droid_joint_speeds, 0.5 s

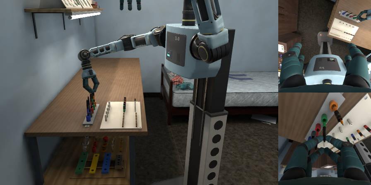R joints 62 61 -72 75 -79 84 -8, 483 -351 140, -13 36 -93, -96 -30 2, 3, tips 19 -10 131, 19 9 131, -19 5 131, -19 -7 131. L joints 162 6 -120 67 -19 108 -37, 348 17 620, 0 0 -100, 0 -100 0, 112, tips 19 66 131, 19 -66 131, -19 -66 131, -19 66 131. Torso joints 786. Base. Camera 635 983 614, -30 -89 -35, -95 32 0

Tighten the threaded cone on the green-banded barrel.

[-0.05, 0.41, -0.18, 0.76, -0.69, -0.84, 2.67, 1.00, 0.000, 0.000, 0.000, 0.000, 0.000, 0.000, 0.000, 0.000, 0.000, 0.000, 0.000, 0.000, 0.00, 0.00, 0.00, 0.01, 0.00, -0.01, 0.00, 0.00, 0.000, 0.000, 0.000, 0.000, 0.000, 0.000, 0.000, 0.000, 0.000, 0.000, 0.000, 0.000, 0.002, 0.000, 0.000, 0.000]
